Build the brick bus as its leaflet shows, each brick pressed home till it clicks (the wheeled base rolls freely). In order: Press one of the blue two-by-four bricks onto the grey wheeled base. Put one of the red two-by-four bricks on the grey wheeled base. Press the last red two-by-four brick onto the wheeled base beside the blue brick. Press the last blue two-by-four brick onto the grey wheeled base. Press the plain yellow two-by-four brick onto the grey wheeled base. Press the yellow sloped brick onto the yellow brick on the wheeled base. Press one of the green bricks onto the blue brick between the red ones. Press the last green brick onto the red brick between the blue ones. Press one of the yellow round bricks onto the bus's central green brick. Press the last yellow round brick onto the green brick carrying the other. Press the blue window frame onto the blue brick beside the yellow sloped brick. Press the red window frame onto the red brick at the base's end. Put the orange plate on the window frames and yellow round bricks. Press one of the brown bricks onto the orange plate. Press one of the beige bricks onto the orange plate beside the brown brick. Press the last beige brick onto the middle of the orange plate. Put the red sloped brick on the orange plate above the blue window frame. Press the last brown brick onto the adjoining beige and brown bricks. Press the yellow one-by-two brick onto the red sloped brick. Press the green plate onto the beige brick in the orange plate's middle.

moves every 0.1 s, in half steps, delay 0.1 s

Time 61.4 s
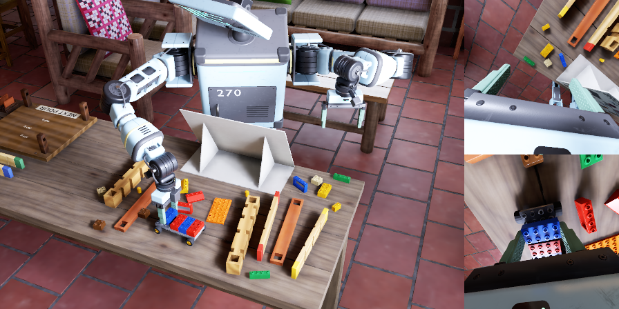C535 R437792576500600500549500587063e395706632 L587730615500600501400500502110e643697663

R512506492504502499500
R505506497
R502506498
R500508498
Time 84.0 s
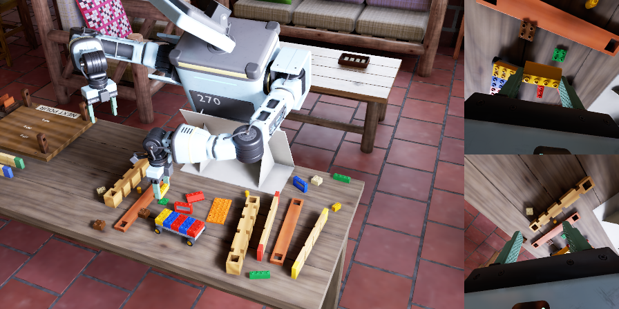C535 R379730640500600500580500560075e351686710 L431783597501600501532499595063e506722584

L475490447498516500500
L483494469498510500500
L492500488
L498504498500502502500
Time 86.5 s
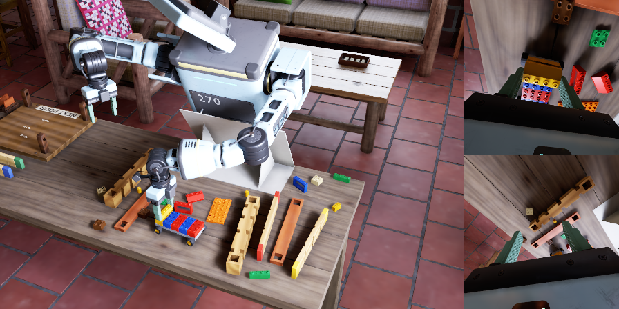C535 R379730640500600500580500560075e351687710 L435790576501600500547499588063e510724581

L500512502
L502520500
L506528501502500498500
L506536501
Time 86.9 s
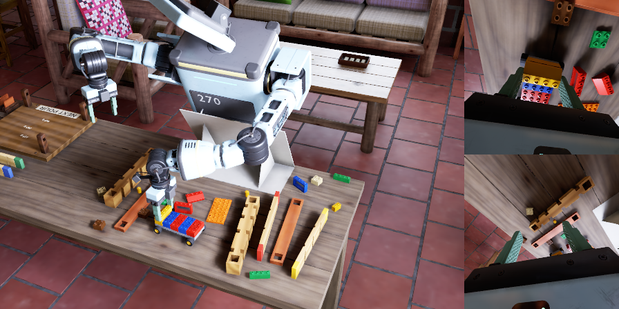C535 R379730640500600500580500560075e351687710 L434790576500600500547500588063e510725582

L508540501
L508542501
hold
hold
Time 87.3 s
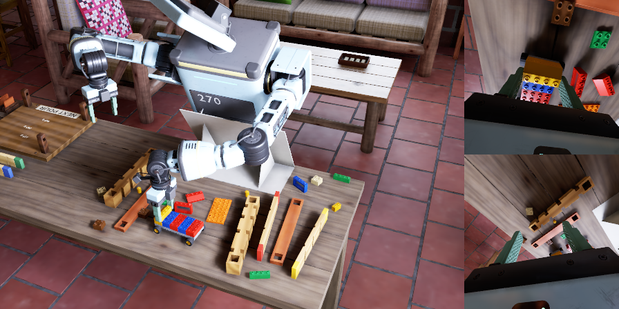C535 R379730641500600500580500560075e351687710 L434791576500600500547500588063e510725582

hold
hold
L504520501
L500502500500500500500
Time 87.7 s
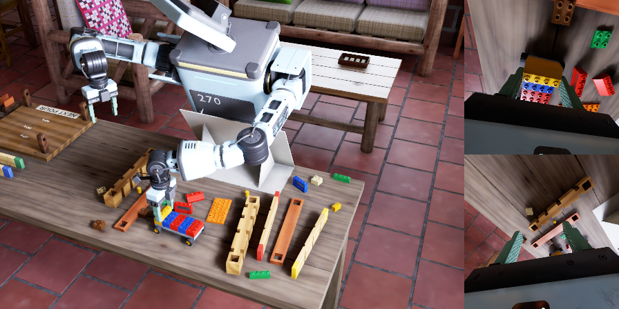C535 R379730641500600500580500560075e351687710 L434791576501600500547500588063e510725582

L498494500
L500490500502500500500
hold
hold
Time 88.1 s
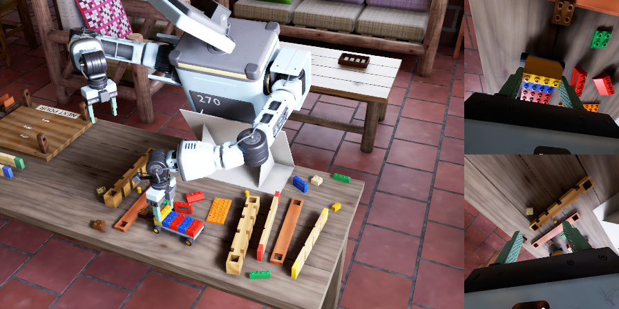C535 R379730640500600500580500560075e351687710 L434790576500600501547499588063e510725581

hold
hold
L502500500498500498500
hold
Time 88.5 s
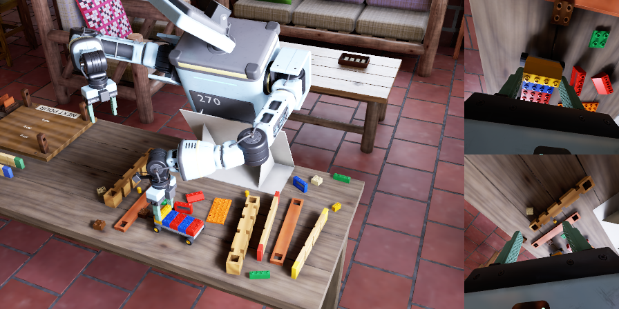C535 R379730640500600500580500560075e351687710 L434790576500600501547499588063e510725581

L502502500
L500506500
L500512500
L502516502500500498500
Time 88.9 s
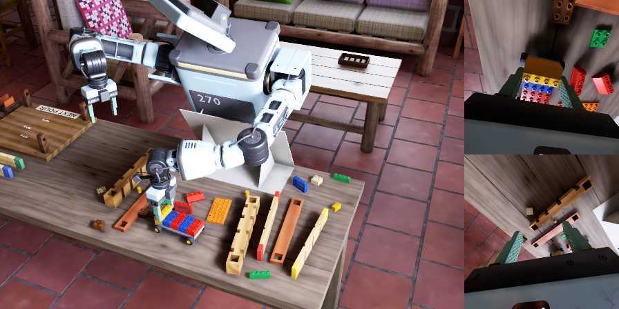C535 R379730640500600500580500560075e351687710 L435791576501600500547499588063e510725582

L504520503
L506528501
L506534503
L506538503
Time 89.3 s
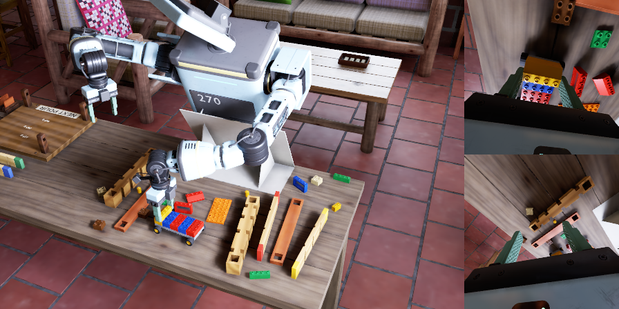C535 R379730641500600500580500560075e351686710 L435791576501600500547500588063e510726582

hold
hold
L504520501
L500506500500500498500
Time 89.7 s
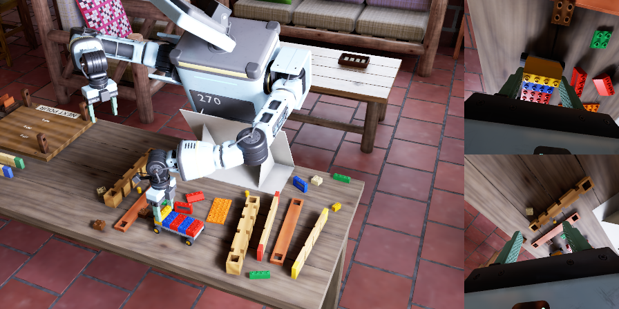C535 R379730641500600500580500560075e351687710 L434791576501600500547500588063e510726582

L500502500
L500502500500500500512
hold
hold
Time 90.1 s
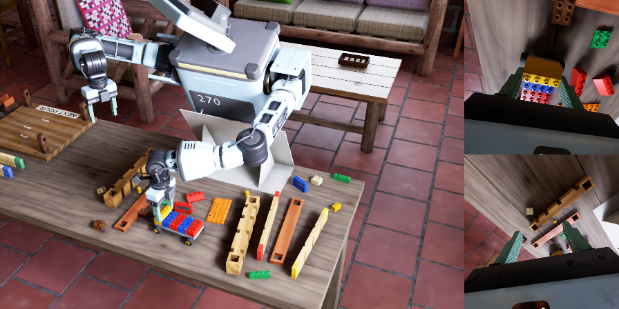C535 R379730640500600500580500560075e351687710 L434791576501600500547500588063e510726582

hold
L500498500
L500492500e498488498
L500484500
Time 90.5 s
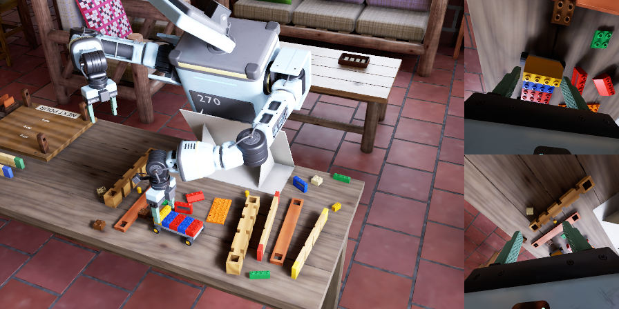C535 R379730640500600500580500560075e351687710 L434791576501600500547499588075e510726582

L502478498
L504478499
L505478497
L504484499500500502500
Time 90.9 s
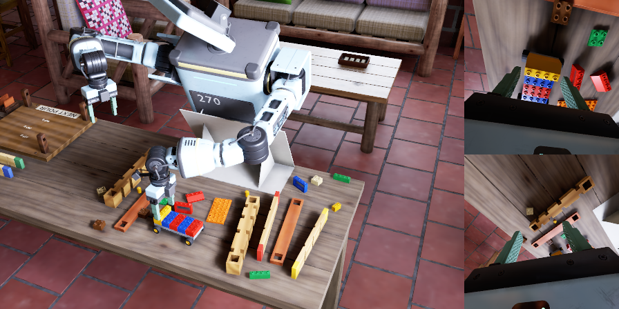C535 R379730640500600500580500560075e351687710 L435787576501600500547500588075e510723581

L502492500
L502498500
hold
L500500500500500500460
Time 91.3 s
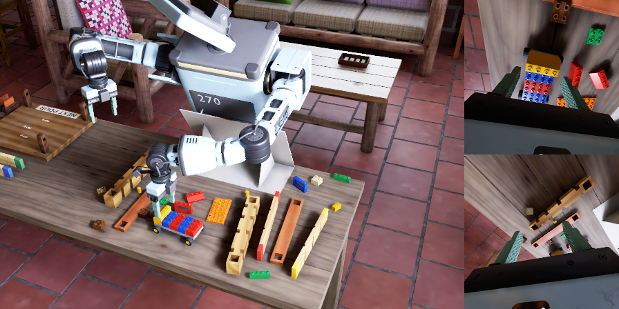C535 R379730640500600500580500560075e351687710 L435785576500600500547500588075e512722580

L500500500500500500460
L500500500500500500460
L500502500500500500460
L500502500500500500460
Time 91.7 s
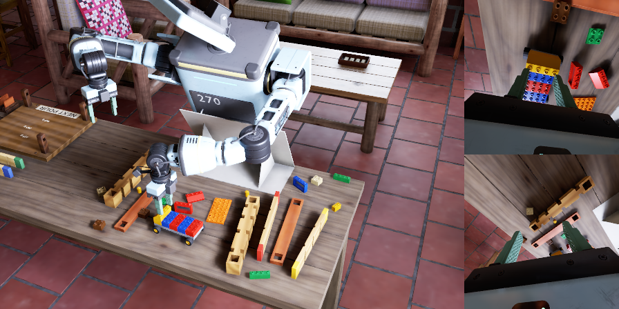C535 R379730640500600500580500560075e351687710 L435784576500600500547500588038e512722580

L500502500500500500469
hold
hold
L500502500
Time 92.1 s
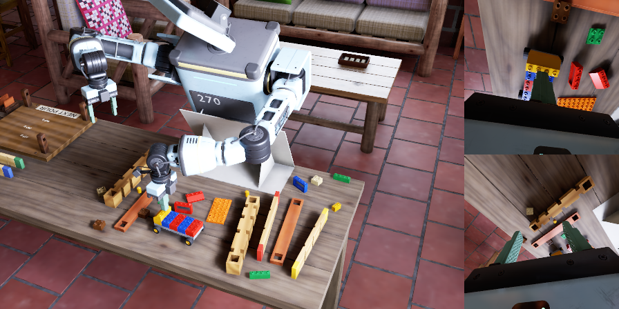C535 R379730640500600500580500560075e351687710 L435785576500600499547500588000e512722580

L500508500
L500510500
L500510500
L500512500
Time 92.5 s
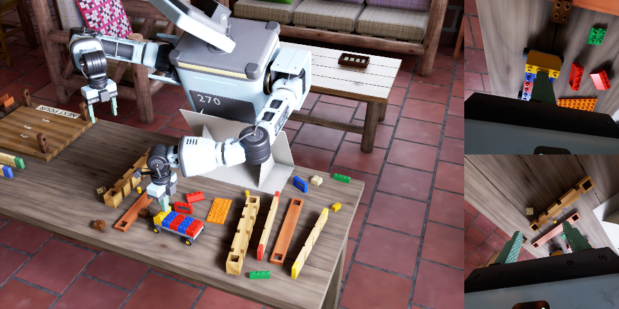C535 R379730640500600500580500560075e351687710 L435786576500600500547500588000e512722580

L502520502500500498500
L504526503
L506536503
L508544501503500496500
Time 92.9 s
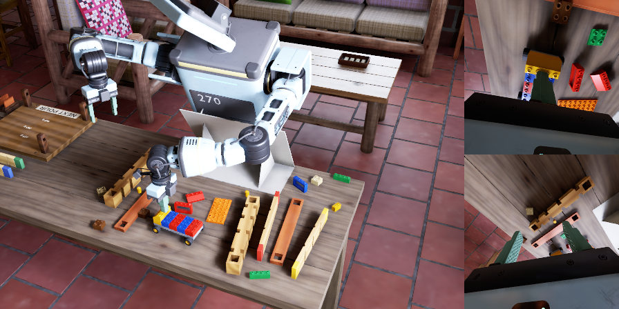C535 R379730641500600500580500560075e351686710 L435787576500600499547501588000e511723581

L510550502
L510552502
hold
hold
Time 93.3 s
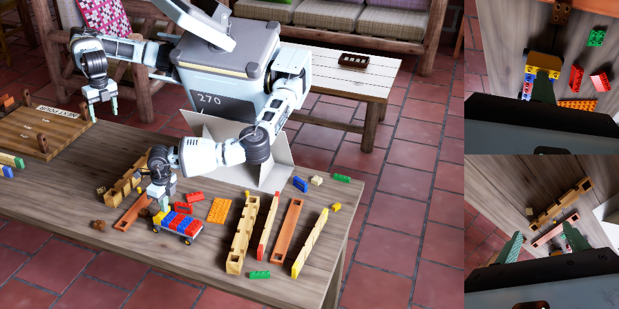C535 R379730641500600500580500560075e351687710 L435787576499600500547500588000e511723581

hold
L506524501
L502502498
L502492498501498496500
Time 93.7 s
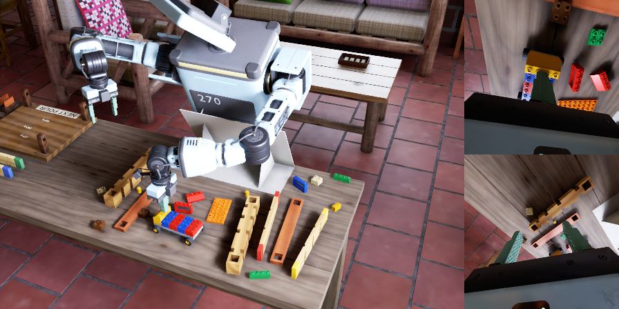C535 R379731640500600500580500560075e351687710 L435787576500600501547499588000e511724581

L507488495498498498534
L523486486498496500500e520484489
L540488470500492500500
L561492452500488500500
